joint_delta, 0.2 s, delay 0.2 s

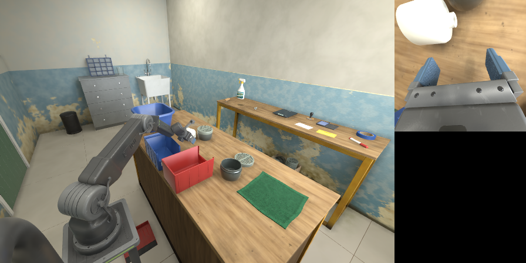R joints -41 68 59 -36 13 -125, 580 425 77, 58 34 -74, 36 -92 -13, 94. Camera 72 -425 636, 51 73 -46, 82 -57 0

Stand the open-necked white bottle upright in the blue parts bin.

R497460539505501495500
